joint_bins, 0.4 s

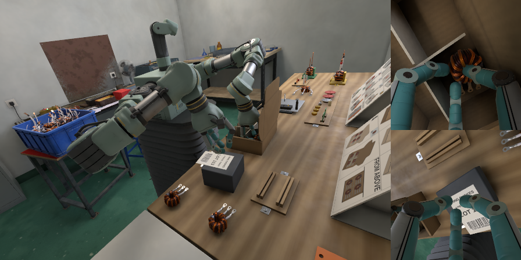R joints 86 67 -60 125 -123 114 -4, 435 -288 154, 30 20 -93, -85 -38 -36, 13, tips 0 -14 147, 13 7 147, -13 8 147. L joints 107 2 -110 100 -114 95 63, 459 -22 37, 18 18 -97, 98 -8 17, 24, tips 0 19 147, 18 -8 143, -17 -10 144. Torso joints 257. Base. Camera 650 -725 472, -52 73 -46, 85 50 -16

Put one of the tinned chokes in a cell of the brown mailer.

128 128 128 128 128 128 128 24 128 128 128 128 128 128 128 128 128 128 128 128 128 128 128 128 53 128 129 128 128 125 130 128 128 128 128 128 128 128
